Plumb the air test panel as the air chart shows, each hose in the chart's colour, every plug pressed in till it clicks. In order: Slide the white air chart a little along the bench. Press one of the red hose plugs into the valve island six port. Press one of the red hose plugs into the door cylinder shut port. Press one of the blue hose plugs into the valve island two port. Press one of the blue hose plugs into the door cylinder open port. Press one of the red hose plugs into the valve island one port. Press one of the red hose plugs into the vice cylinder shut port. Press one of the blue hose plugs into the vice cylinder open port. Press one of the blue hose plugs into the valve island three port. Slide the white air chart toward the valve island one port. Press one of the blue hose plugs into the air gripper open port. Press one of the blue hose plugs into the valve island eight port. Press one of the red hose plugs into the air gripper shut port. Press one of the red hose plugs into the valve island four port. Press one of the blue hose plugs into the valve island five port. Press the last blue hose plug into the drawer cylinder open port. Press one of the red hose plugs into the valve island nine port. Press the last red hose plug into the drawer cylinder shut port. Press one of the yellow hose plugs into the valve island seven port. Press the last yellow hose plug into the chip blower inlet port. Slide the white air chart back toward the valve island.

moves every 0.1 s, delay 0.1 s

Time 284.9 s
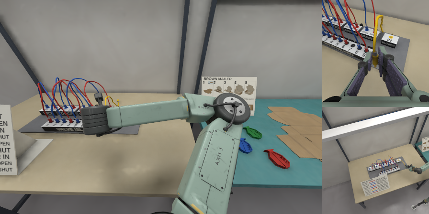C535 R431587352469551580593500536014e534556322

R445514521511513503500
R449515526511513503500
R454517528510512502500e430507508
R460519528509510501500e437508502
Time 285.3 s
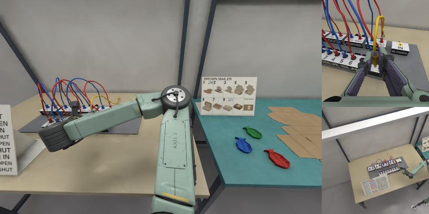C535 R408593361483536592598501518014e500557330

R469520525507508501500e452511500
R477522520505506500500
R487522514503504500500
R494520509502503500500
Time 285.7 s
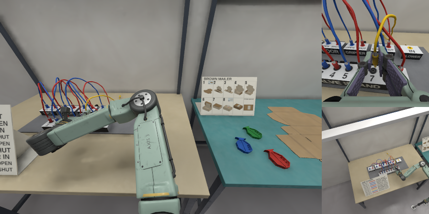C535 R395601370494526596600500507014e483562330

R499513505
hold
hold
hold
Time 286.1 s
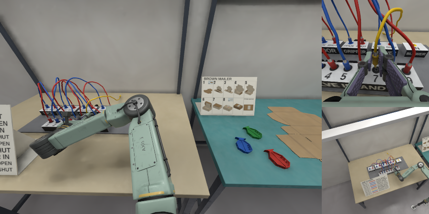C535 R394606372495525597600501505014e482565330

R500500501
hold
hold
hold
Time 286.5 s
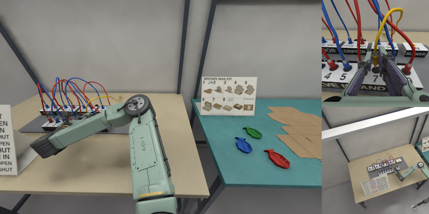C535 R394606372495525597600500505014e482565330

R501504501499500500500e500496499
R502508502e499493498
R502509502499500499500e498494498
R501508501e497495498
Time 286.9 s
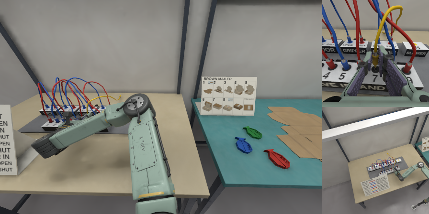C535 R394608372495526597600500505014e481563329

R500506500
R500506500
R500506500
R500505500
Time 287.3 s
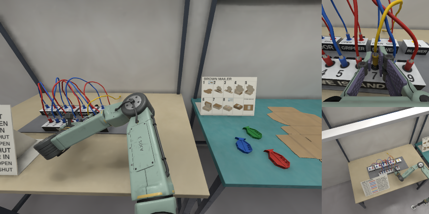C535 R394610372496526596600500505014e480563329

hold
R500504501499500500500
hold
hold
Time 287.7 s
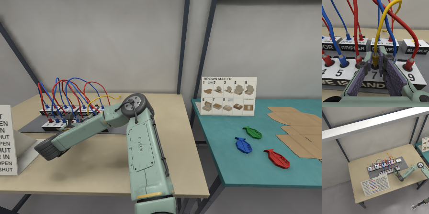C535 R394611372496526597600500505014e480563329

R500506500
R500509500
R500514500
R500518501
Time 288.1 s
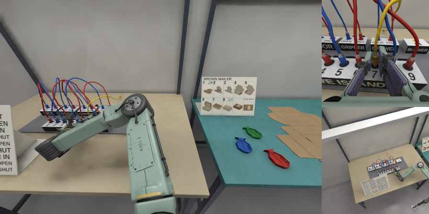C535 R394611372496525597600500504014e479564330

R500522501e498506501
R500525501e495502499
R500522502
hold
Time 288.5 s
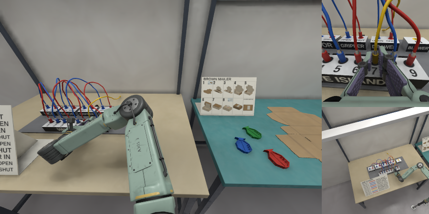C535 R394614372496522597600500504013e477564330

hold
hold
hold
R500517503
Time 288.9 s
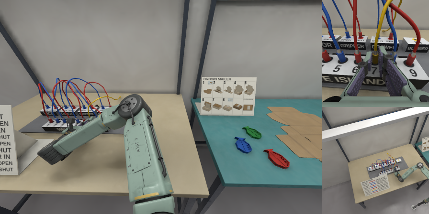C535 R394614372496522597600500504013e477564330

R500509503
R500502503495500500510
R500500503
hold
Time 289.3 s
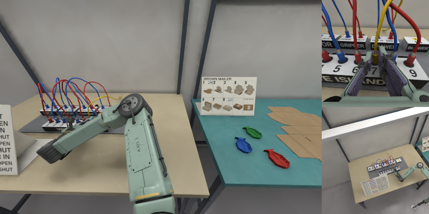C535 R394614372496525597600500504016e479563329

hold
R501499498
R503495486498498500500
R508489474496496500500
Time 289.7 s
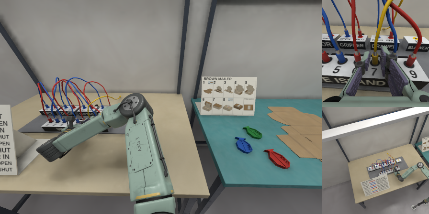C535 R395613371496527596600500505024e480562329

R520483472491492499500
R532481476486488498500e563481502
R541481486482483497500e587493501
R543484497480480495517e596510497
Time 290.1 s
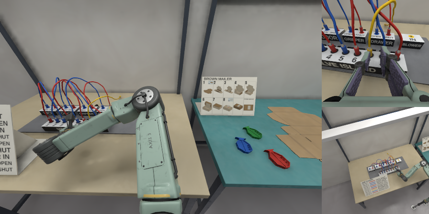C535 R405606360483542589598500519024e504555329

R541486506482480494500e588512489
R539487509484480494500
R534489510486480494500
R529490510488481494500
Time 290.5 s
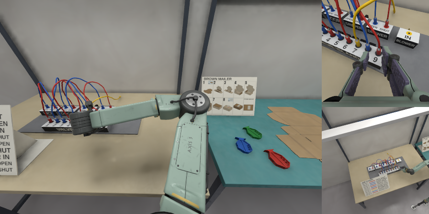C535 R422601362465564568589500546038e536559323

R525492510490482494500
R523493510491483494500
R521494510493483494500
R519495511494483493500
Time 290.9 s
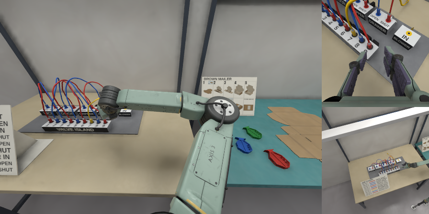C535 R432598367456576548574500568041e548561318

R518496513494482493500
R517497514494480492500
R517498515495478492500
R515499516496478491500
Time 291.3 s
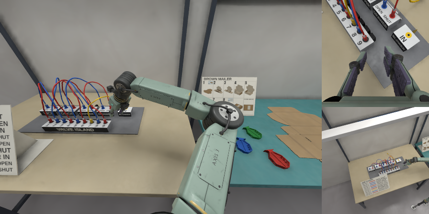C535 R440596372454584528552500585041e548565319

R514500519496476490500
R512501519497475490500
R510502520498474490500
R508502519499474490500
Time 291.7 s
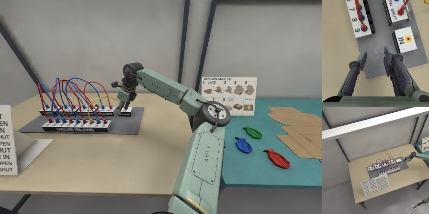C535 R446596380460591507519501598041e538567324

R506503519501474491500
R504504517502476492500
R503503515502479492500
R501502512502484494500
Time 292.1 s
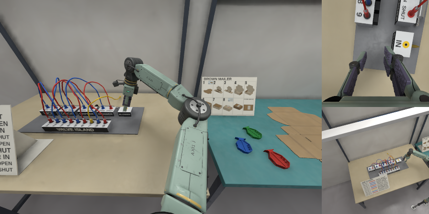C535 R448597387471595494482500598041e524565329

R500501507501490496500
hold
hold
hold
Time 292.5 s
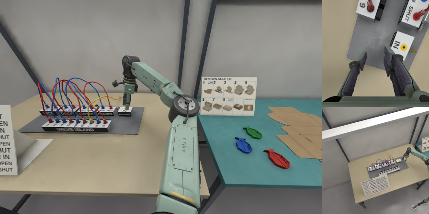C535 R448597390476597492470501595041e520565330

B501501500
B506504500
B515510500
R500502501 B526518500
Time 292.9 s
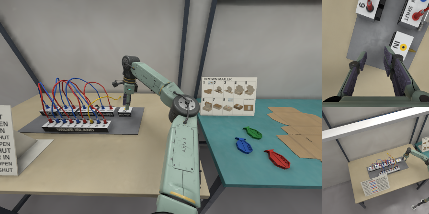C535 R448597390476597492470500595041e519565332

R500503502500500500500 B537525500
R499502501 B545530501
B549533501
B551535500
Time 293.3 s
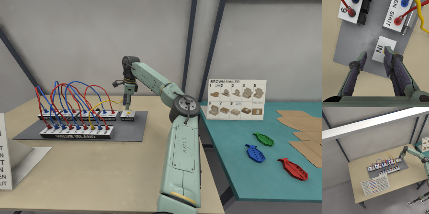C535 R448597390476597492470500595041e519565333

B552535500
B550534500
B545530501
B538526500
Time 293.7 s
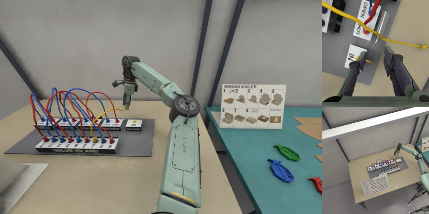C535 R448598390476597492470500595041e519565332

B528519500
B518513500
B507505500
hold
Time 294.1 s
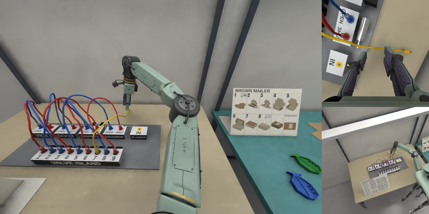C536 R448598389476597492470501595041e521565330

hold
hold
hold
hold
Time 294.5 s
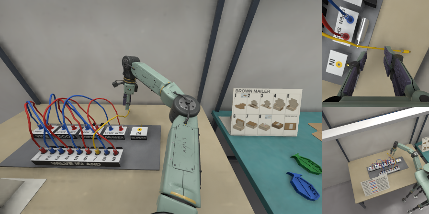C535 R448597390476597492470500595041e521565330

hold
R500501506501492498500
R500503511502483495500
R498504514503477493500
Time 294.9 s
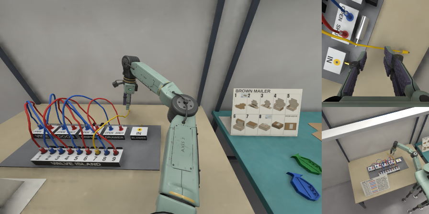C535 R448598392480598491459500591041e516564331

R497505515504474493500
R496505514505474493500
R495505514506473493500
R494505514507473494500
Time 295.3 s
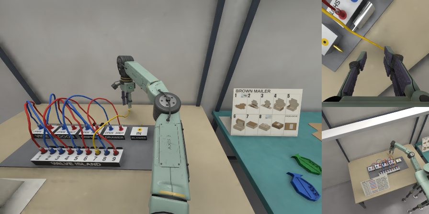C535 R447600398493599492428501569040e502563332

R493505513508473495500
R493506512508474496500
R493507512508474496500
R493508512509474497500
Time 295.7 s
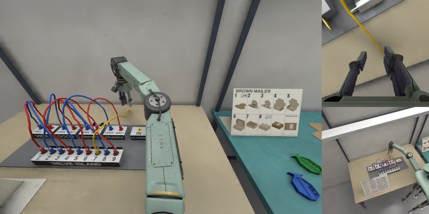C535 R444603403501600502407500536041e496563332

R492509512509474498500
R493510512508476499500
R493512513508477499500
R494515513507481500500
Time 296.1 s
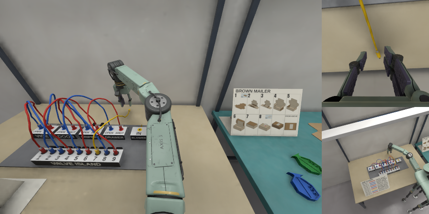C535 R441607409500599514400500501041e498565332

R495518513506484501500
R497519512504489501500
R499517511502494500500
R499510506501498500500
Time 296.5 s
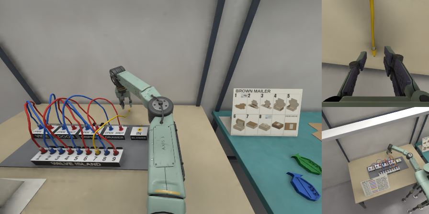C535 R439615414497598520401500483041e499569333

hold
hold
hold
hold
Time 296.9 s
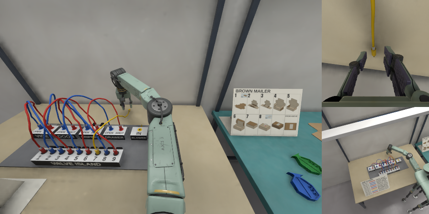C535 R439616414497598521402500483041e499570333

hold
R501501500
hold
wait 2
R500502503494499499483
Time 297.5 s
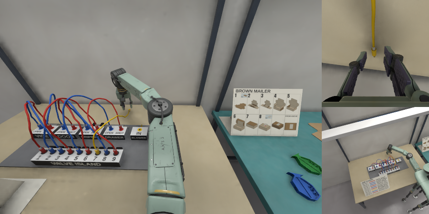C535 R440616414497598521402500483041e499570333

R501504505489499498500
R499505505489499498500
R500504502493499498500
R500502498497500499500
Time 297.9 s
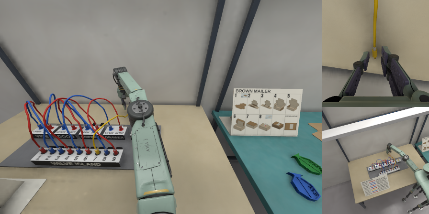C535 R440618416498600506402499481024e475571330

hold
hold
hold
hold
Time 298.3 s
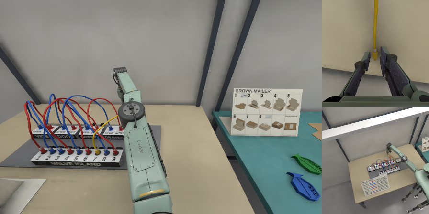C535 R440618416499600506402500482024e474571329

hold
hold
R500499500500500500517
R500493499
R500487499501500500500
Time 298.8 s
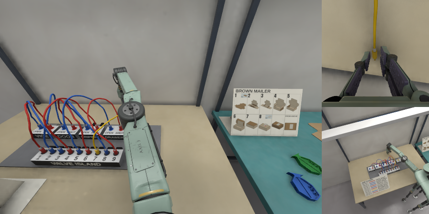C535 R440617416499600506402500482028e473571329

R500490501503499500500
R501497500505499501500
R501502497506499501500
R502502495507499502500
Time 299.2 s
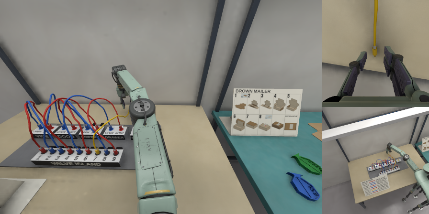C535 R440614415498599513402501481041e488569332

R501502495508499502500
R501502497506500502500
hold
hold
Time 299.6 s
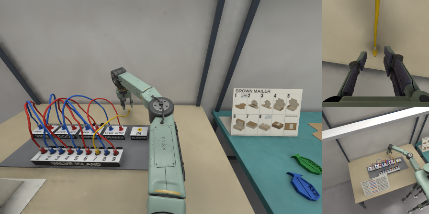C535 R440615414496598521402501480041e501569333

hold
R500506504495500499483
R499511509490500498500
R498512510490500498500
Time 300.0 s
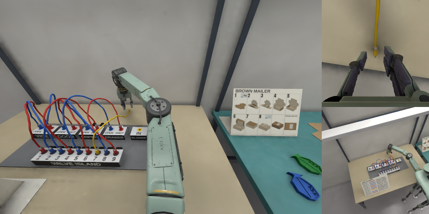C535 R440617416497599514402500480035e491571333

R499508505494500498500
R500503501498500499500
hold
hold
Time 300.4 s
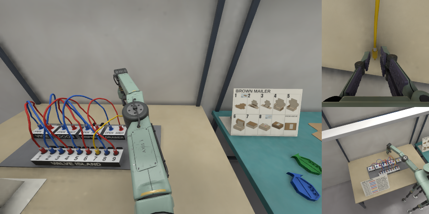C535 R440620417498600508402500480024e477572330

hold
hold
hold
R501498500500500500517
R501492500
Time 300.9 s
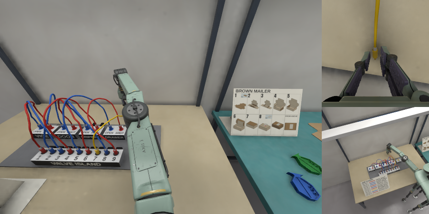C535 R440619417499600508402500480024e477572330

R500487499
R499489499503500500500
R500495496506500501500
R503499493508500502500
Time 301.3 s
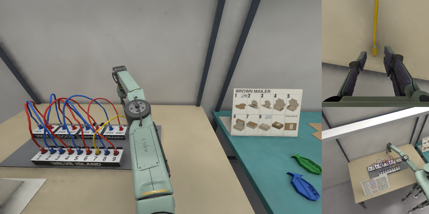C535 R440615416498599513402501480041e487570332

R502499491508500502500
R500499492505500502500
hold
hold
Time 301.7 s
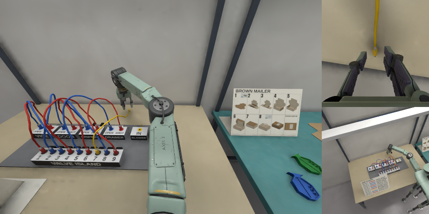C535 R440615414496598521402500480041e501569333

hold
R500502503494500499483
R500504506489500497500
R499507505489500497500
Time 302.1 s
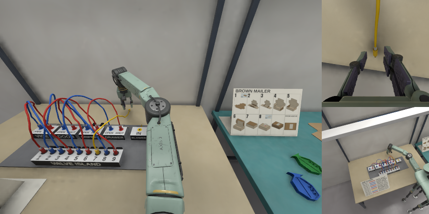C535 R441616415498599512402500480033e490570333

R499505501493500498500
hold
hold
R500500501500500500500
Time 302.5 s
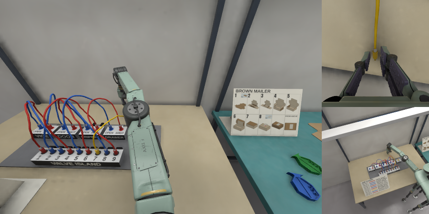C535 R440617415499600506402500480024e478571330

hold
hold
hold
hold
R500499500500500500517
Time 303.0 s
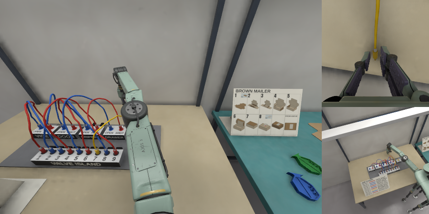C535 R440617415499600506402500480024e476571330

R500493500
R500487500
R499490500503500500500
R500498499505501500500
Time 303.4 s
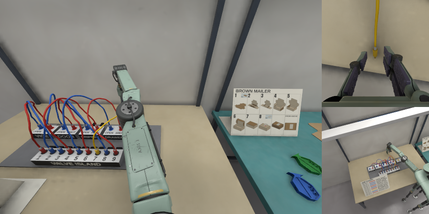C535 R440613416499600508402500480041e477569330

R503503498505501501500
R501503496506500502500
R500504495508500502500
R501503496507500502500
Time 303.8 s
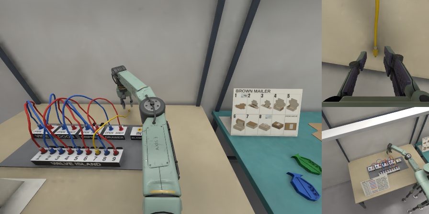C535 R441615414498598518402501481041e497569333

hold
R500500500501500501500
R499501500
hold
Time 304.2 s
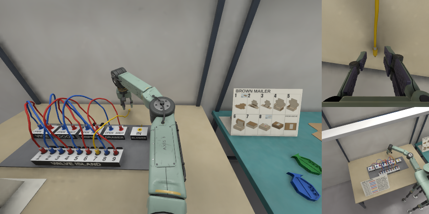C535 R441615414496598521402500481041e501569333

R500501502497500500483
R500503504492500498500
R499505506488500497500
R499506504489500498500
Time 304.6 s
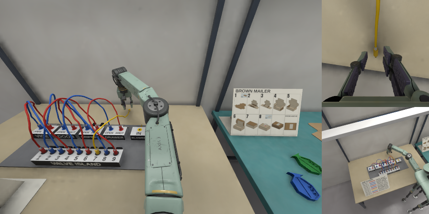C535 R441616415498599511402500481029e488570332

R499504501
R500501500499500499500
hold
hold
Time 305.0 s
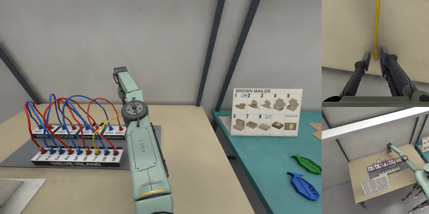C535 R440617415499600506402500481024e476571330

hold
hold
R500500500
R500499500500500500517
R500493500
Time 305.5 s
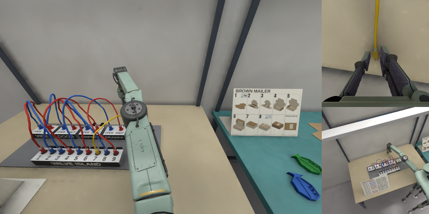C535 R440617416499600506402500481024e476571330

R500487499
R500491499503500501500
R501499499506500501500
R503504497507500501500
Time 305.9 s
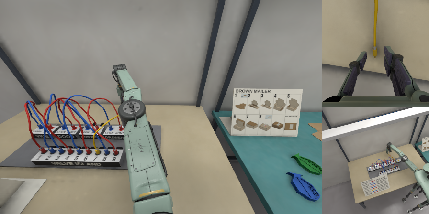C535 R441614416499600509402500481041e486569332

R499503495508499502500
R499503495508499503500
hold
R501501500501500501500
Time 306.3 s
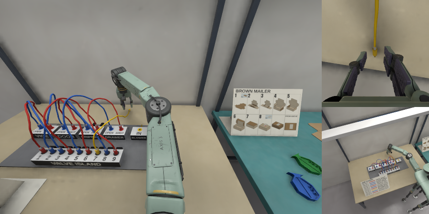C535 R440615414496598521402500480041e501569333

hold
R500500500
R500501501498500500483
R500503504493500498500
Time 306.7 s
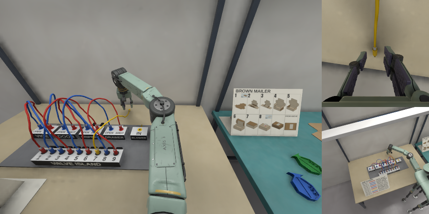C535 R441615414496598520402500480041e500569333

R499505506489500497500
R498506505489500498500
R499504501493500499500
R500502499
